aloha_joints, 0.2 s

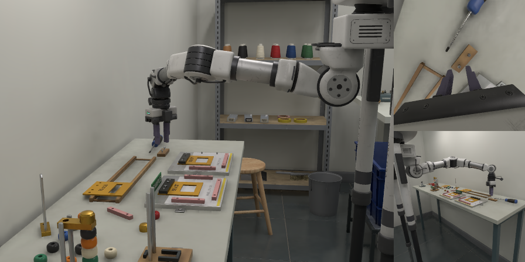R joints -2 100 109 69 73 77 -24, 788 -321 58, 0 -1 -100, -63 -78 0, 30. Torso joints 669. Base. Camera 429 1196 425, 15 -97 -21, -99 -15 -1
[-0.036, 1.752, 1.894, 1.200, 1.278, 1.336, -0.418, 0.28, 0.669, 0.000, 0.000, 0.000]

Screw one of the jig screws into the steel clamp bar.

[-0.034, 1.745, 1.898, 1.198, 1.283, 1.330, -0.418, 0.18, 0.669, 0.000, 0.000, 0.000]
